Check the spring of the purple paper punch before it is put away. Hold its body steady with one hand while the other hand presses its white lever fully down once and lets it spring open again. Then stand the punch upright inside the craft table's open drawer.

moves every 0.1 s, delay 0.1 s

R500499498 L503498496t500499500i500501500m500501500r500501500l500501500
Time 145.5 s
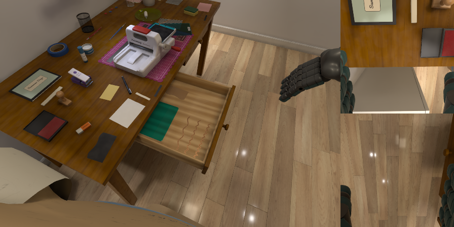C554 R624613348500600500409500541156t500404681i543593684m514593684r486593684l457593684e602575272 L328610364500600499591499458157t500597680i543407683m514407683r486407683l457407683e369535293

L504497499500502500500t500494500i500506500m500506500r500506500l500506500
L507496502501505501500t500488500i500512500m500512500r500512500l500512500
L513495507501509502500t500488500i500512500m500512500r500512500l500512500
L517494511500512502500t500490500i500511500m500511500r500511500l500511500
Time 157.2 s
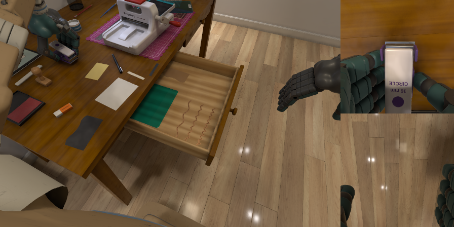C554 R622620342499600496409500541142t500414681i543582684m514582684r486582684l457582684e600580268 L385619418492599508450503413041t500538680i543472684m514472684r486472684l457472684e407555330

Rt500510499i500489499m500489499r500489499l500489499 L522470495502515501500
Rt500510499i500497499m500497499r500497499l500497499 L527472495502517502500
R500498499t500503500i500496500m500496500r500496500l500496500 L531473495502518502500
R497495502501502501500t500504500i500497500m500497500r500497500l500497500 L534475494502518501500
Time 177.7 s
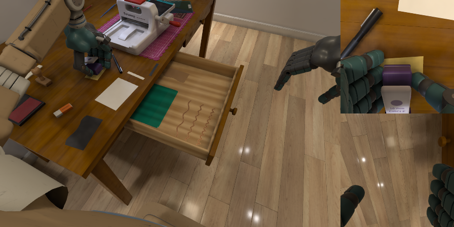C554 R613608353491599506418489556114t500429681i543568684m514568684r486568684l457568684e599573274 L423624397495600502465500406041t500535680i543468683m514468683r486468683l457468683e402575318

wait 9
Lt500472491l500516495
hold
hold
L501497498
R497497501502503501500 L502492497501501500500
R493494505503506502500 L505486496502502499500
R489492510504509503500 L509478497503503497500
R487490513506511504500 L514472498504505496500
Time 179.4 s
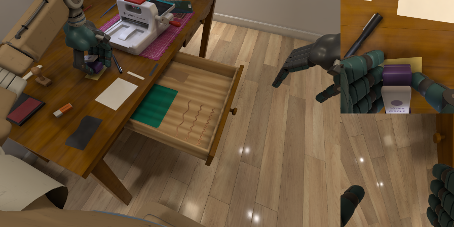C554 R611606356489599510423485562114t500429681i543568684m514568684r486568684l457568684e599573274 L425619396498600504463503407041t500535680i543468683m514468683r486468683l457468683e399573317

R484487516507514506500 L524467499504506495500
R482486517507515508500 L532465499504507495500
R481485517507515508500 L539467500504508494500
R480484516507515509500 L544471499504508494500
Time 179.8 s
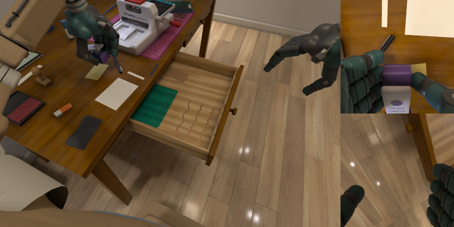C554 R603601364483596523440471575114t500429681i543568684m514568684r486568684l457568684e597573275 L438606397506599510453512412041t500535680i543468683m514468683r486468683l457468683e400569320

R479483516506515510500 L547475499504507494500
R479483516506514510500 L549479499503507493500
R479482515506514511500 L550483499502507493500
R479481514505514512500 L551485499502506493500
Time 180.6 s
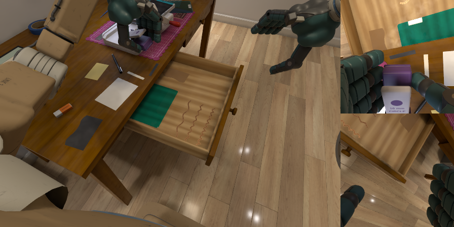C554 R583586379467583546490449585114t500429681i543568684m514568684r486568684l457568684e593573277 L483594397527595513442527424041t500535680i543468683m514468683r486468683l457468683e426575330

R478479511503512515500 L553498498501504494500
R478480510502511515500 L553499498500504495500
R477480510501510515500 L552500498500503495500
R477479510501510515500 L552501498501502496500
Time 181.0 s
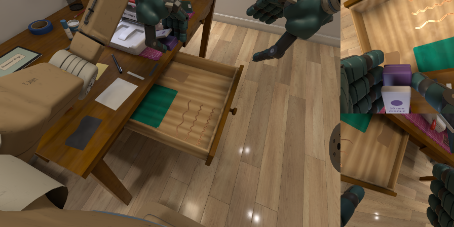C554 R573578384459573554517448583114t500429681i543568684m514568684r486568684l457568684e590573278 L506595397535593511440532427041t500535680i543468683m514468683r486468683l457468683e444578332

R476479510501510516500 L552502499501501496500
R476480510500509516500 L552501499501501497500
R475481511500508517500 L544501499502501498500
R475482512500508517500 L535500499
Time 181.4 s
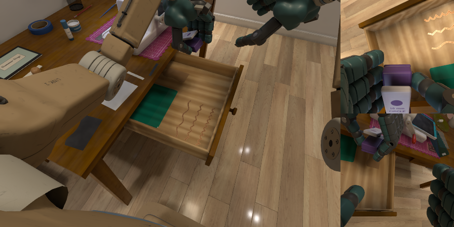C554 R562569390450562561541455579114t500429681i543568684m514568684r486568684l457568684e586573280 L528597397539591511440535428041t500535680i543468683m514468683r486468683l457468683e461578331

R477487512499506514500 L522500500502500499500
R479491512499504510500 L514499500
R485498510500503506500 L507498499
R489501507501502503500
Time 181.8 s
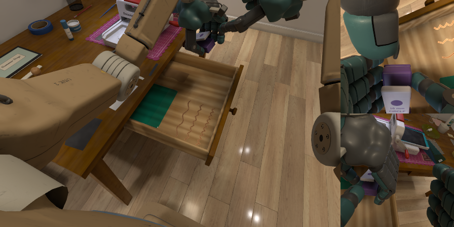C554 R553566396445555563554465577114t500429681i543568684m514568684r486568684l457568684e582571282 L536597397540591512440536429041t500535680i543468683m514468683r486468683l457468683e467577330

R495501502
R499499499
hold
hold
hold
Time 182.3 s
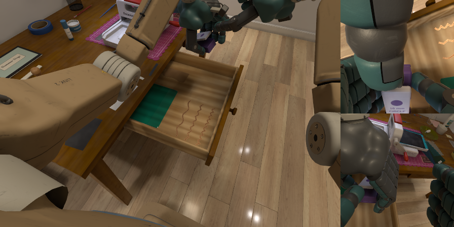C554 R551567397446554564554464576114t500429681i543568684m514568684r486568684l457568684e581572282 L536597397540591513440536429041t500535680i543468683m514468683r486468683l457468683e467577330

hold
R500498497
R500496496
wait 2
R500499499
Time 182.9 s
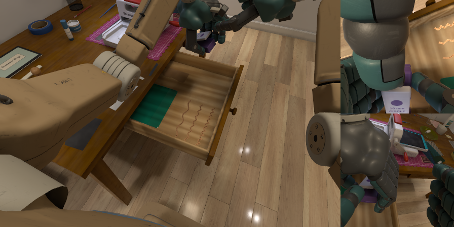C554 R551566397446554564555464576114t500429681i543568684m514568684r486568684l457568684e581572282 L535597397540591513440536429041t500535680i543468683m514468683r486468683l457468683e467577330

R495501505498500501500
R488504512497500501500
R484509516 Lt500473492m500516495r500516495l500517494
R485513515
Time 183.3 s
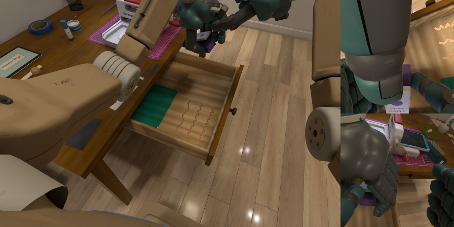C554 R548568401445555563555467577114t500429681i543568684m514568684r486568684l457568684e577567285 L535597398540591513440536429041t500535680i543468683m514468683r486468683l457468683e467577330

R488515513
R491514511
R497513506 L500496498
R502510501 L499495498
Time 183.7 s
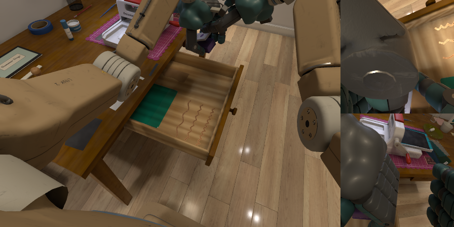C554 R543575408445555562554467577114t500429681i543568684m514568684r486568684l457568684e574565287 L536597397540591513440536429041t500536680i543469683m514469683r486469683l457469683e467577330

R505510498 L499495498
R507513498 L499493498
R507514498
R507514498 L499491498
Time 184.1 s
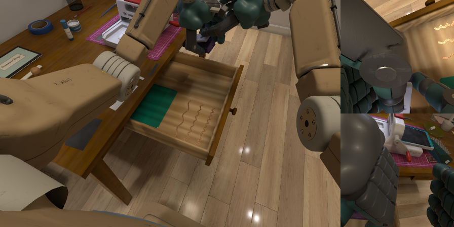C554 R544579408444555562555468577115t500428680i543568684m514568684r486568684l457568684e575565286 L535597397540591512440536428041t500536680i543469683m514469683r486469683l457469683e467577330

R507514498501500499500 L499491498501500499500
R507514498 L499490498
R507512498 Lt500471490m500514496r500514496l500515495
R506511498t500501500 L500489498
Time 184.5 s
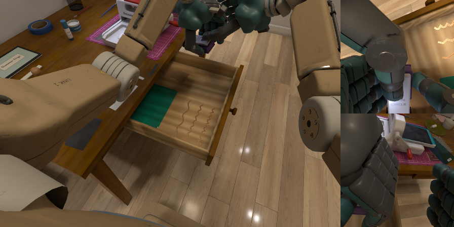C554 R546582409443555561555470578115t500427680i543568684m514568684r486568684l457568684e576565286 L535598397540591512440536428041t500536680i543469683m514469683r486469683l457469683e466578330

R505510498
L500488498t500468488m500513497r500513497l500513497
Rt500502501
hold
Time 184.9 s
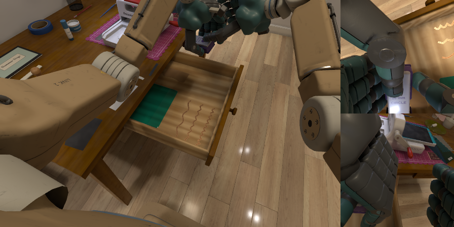C554 R546583409443554561555471578115t500427680i543568684m514568684r486568684l457568684e576565286 L535598397540591512440536428041t500536680i543469683m514469683r486469683l457469683e466578330

R504508497t500502501
Rt500502501
L500489498
R502505497t500502501
R501501497 L500490498
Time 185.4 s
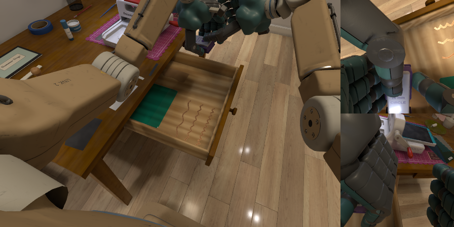C554 R546583409443555561556471578115t500428680i543568684m514568684r486568684l457568684e576565286 L535597397540591513440536428041t500536680i543469683m514469683r486469683l457469683e466578330

R498496497 L501491498
R496493497 L501492498
R495490497 L501493498
R495489496t500502500 L501494498
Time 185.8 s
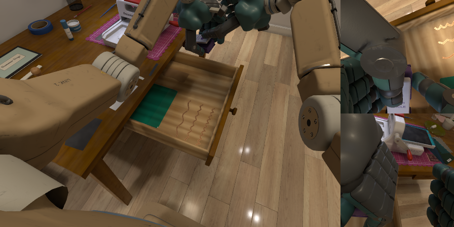C554 R544579408444555562555470578114t500429681i543568684m514568684r486568684l457568684e575565287 L535597397540591513440536428041t500536680i543469683m514469683r486469683l457469683e467578330

R496487495 L502495499
R499485492 L501496499
R507480484 L500498499
R516474477t500499500 L500499498
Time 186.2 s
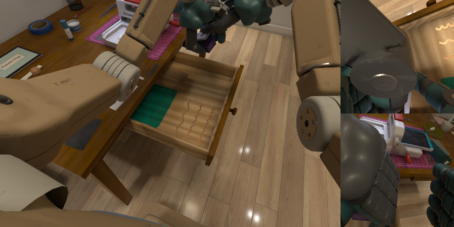C554 R544573405445555563555468577112t500430681i543568684m514568684r486568684l457568684e576567286 L536597397540591513440537429041t500535680i543469683m514469683r486469683l457469683e467578330

R524471470t500498500
R528469466 L500499498
R528471467 L497504499499501501500
R525473470 L495512500498502502500
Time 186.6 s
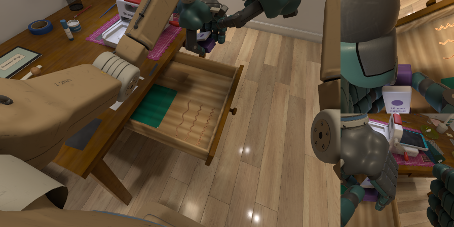C554 R555561393445555563555467576114t500429681i543568684m514568684r486568684l457568684e585571281 L535598398540591512440536429041t500535680i543469683m514469683r486469683l457469683e466578330

R521478475 L495522500497502504500
R516482480 L497531499497501506500
R511488486 L502536496497499509500
R507491491 L505540494497498512500
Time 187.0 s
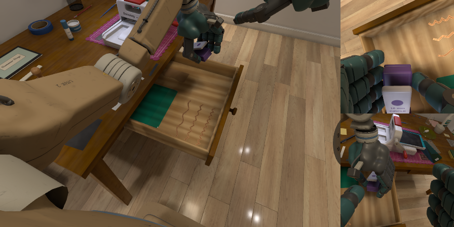C554 R562554384445555563555467577114t500429681i543568684m514568684r486568684l457568684e592570278 L534612398532595506436526428041t500535680i543469683m514469683r486469683l457469683e470579329

R504495495 L508540493498498513500
L507540493499498512500
L506541491499498512500
L504540491500498512500
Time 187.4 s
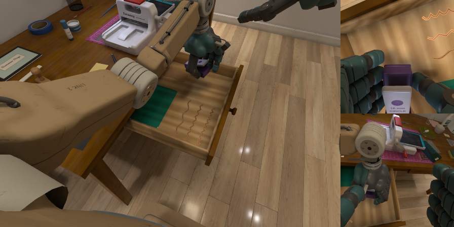C554 R563553383445555563555467577114t500429681i543568684m514568684r486568684l457568684e593570278 L536632395514599503434511425041t500535680i543469683m514469683r486469683l457469683e480579325

L504535490501499510500
L503529490501499509500
L502521491502499507500
L501515492502499505500
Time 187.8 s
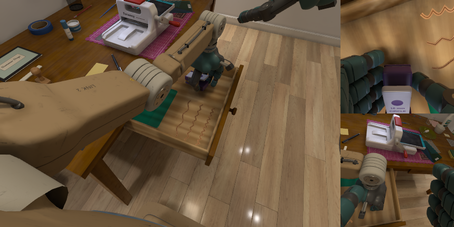C554 R563553383445555563555467577114t500429681i543568684m514568684r486568684l457568684e593570278 L538646392499600504434503424041t500535680i543469683m514469683r486469683l457469683e488577322

L499510493501499503500
L499504496501499502500
L499500497
hold
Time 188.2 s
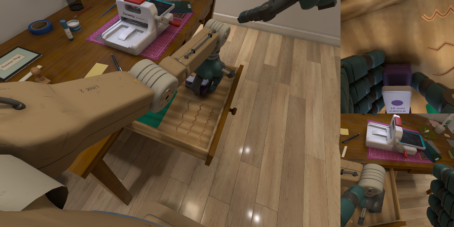C554 R563553383445555563555467577114t500429681i543568684m514568684r486568684l457568684e593570278 L538650391496600505435501424041t500535680i543469683m514469683r486469683l457469683e490576321

L498497497
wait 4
R499498499
hold
hold
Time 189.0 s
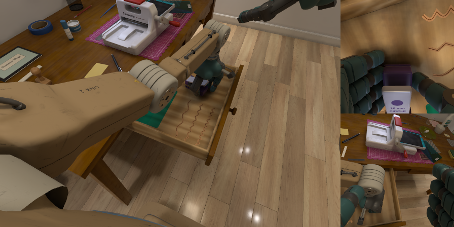C554 R563553384445555563555467577114t500429681i543568684m514568684r486568684l457568684e593569278 L538650391496600505435501424041t500535680i543469683m514469683r486469683l457469683e490577321

hold
L499498497
L498500497
L498501497
L498502497
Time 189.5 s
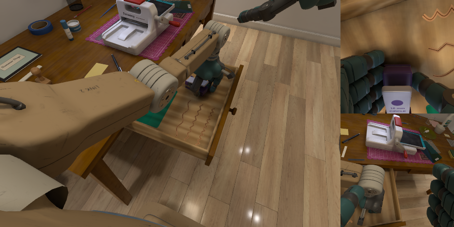C554 R563553384445555563555467577114t500429681i543568684m514568684r486568684l457568684e593569278 L538651391496600505435501424041t500535680i543469683m514469683r486469683l457469683e490577321

L499502497
L499502497
L498497496
hold
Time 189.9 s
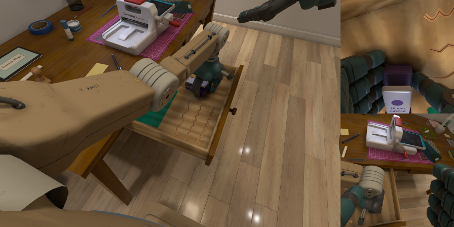C554 R563553384445555563555467577114t500429681i543568684m514568684r486568684l457568684e593569279 L538652391497600505435501424041t500535680i543469683m514469683r486469683l457469683e490576321

hold
hold
hold
L498497497
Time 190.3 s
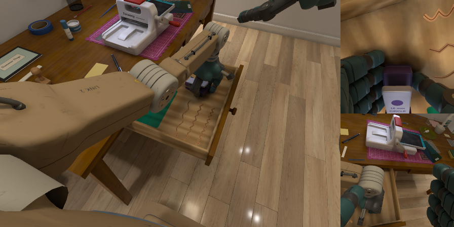C554 R563553384445555563555467577114t500429681i543568684m514568684r486568684l457568684e593569278 L538652391496600505435501424041t500535680i543469683m514469683r486469683l457469683e490577321

L498497496t500483495i500507498m500508498r500508498l500508498
L499498495t500498500i500501500m500501500r500501500l500501500
L500498494t500501500i500499500m500499500r500499500l500499500
Lt500501500i500498500m500498500r500498500l500498500
Lt500501500i500498500m500498500r500498500l500498500
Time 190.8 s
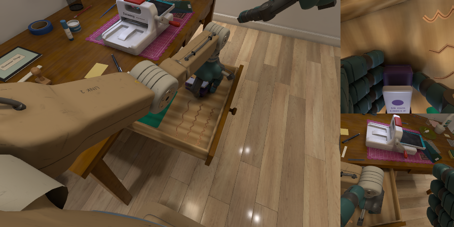C554 R563553384445555563555467577114t500429681i543568684m514568684r486568684l457568684e593569278 L538652390496600505435501424045t500538680i543467684m514467684r486467684l457467684e490577320

Lt500502500i500497500m500497500r500497500l500497500
L498497497t500508500i500491500m500491500r500491500l500492500
L498493497t500516500i500483500m500484500r500486500l500487500
L498487498t500518500i500481500m500482500r500483500l500483500
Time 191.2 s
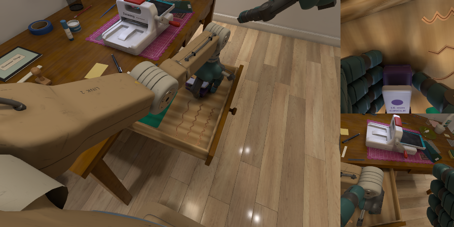C554 R563553384445555563555467577114t500429681i543568684m514568684r486568684l457568684e593569278 L538651390496600505435501424054t500541680i543461684m514461684r486461684l457461684e490578320

L498479498t500519500i500482500m500482500r500482500l500482500
L499472498t500519500i500482500m500482500r500482500l500482500
L499464497t500520500i500482500m500482500r500482500l500482500
L499459498t500517500i500485500m500485500r500485500l500485500
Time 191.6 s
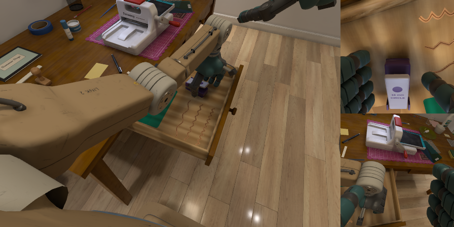C554 R563553384445555563555467577114t500429681i543568684m514568684r486568684l457568684e593569278 L538642390496600505435502424096t500561681i543440684m514440684r486440684l457440684e489578321

L499456498
L499458498
L499464498
L499472499
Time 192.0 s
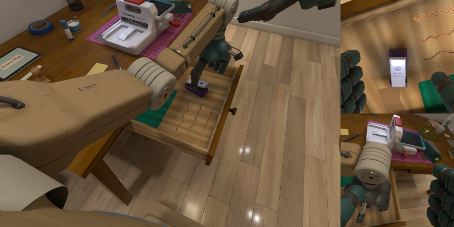C554 R563553384445555563555467577114t500429681i543568684m514568684r486568684l457568684e593569278 L538624390496600505435502424120t500574681i543428684m514428684r486428684l457428684e489574323

L499482498
L500488498
hold
hold
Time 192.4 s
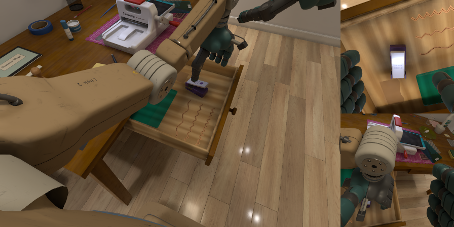C554 R563553384445555563555467577114t500429681i543568684m514568684r486568684l457568684e593569278 L538618390496600505435501424121t500575681i543428684m514428684r486428684l457428684e490572324

hold
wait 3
L498499499
hold
hold
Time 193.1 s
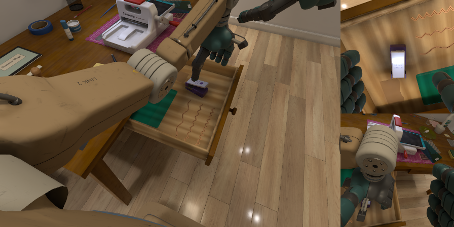C554 R563553384445555563555467577114t500429681i543568684m514568684r486568684l457568684e593569278 L538618391496600505436501424121t500575681i543428684m514428684r486428684l457428684e489572324

hold
hold
hold
hold
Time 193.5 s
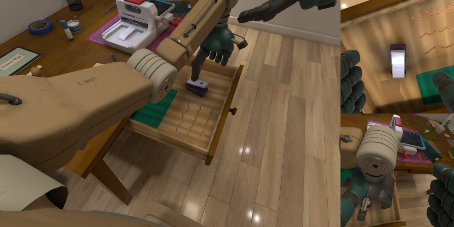C554 R563553384445555563555467577114t500429681i543568684m514568684r486568684l457568684e593569278 L538618391496600505435501424121t500575681i543428684m514428684r486428684l457428684e489572324

hold
hold
hold
hold
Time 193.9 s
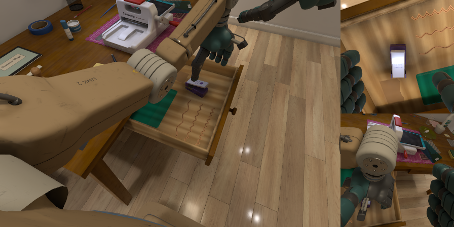C554 R563553384445555563555467577114t500429681i543568684m514568684r486568684l457568684e593569278 L538618391496600505435501424121t500575681i543428684m514428684r486428684l457428684e489572324

done
